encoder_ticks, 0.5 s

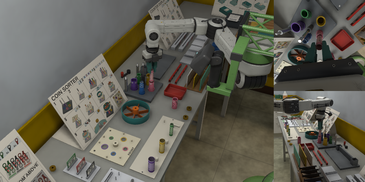R joints 56 96 -90 88 -84 90 70, 833 -92 160, 1 0 -100, -62 -79 0, 20. Torso joints 339. Base. Camera 274 1164 1098, 36 -70 -62, -89 -45 -1
2690,3140,1027,3048,1088,3074,2839,20,339,0,0,2048

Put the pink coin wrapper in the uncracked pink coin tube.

2693,3085,995,3055,1034,3037,2843,14,338,0,0,2048
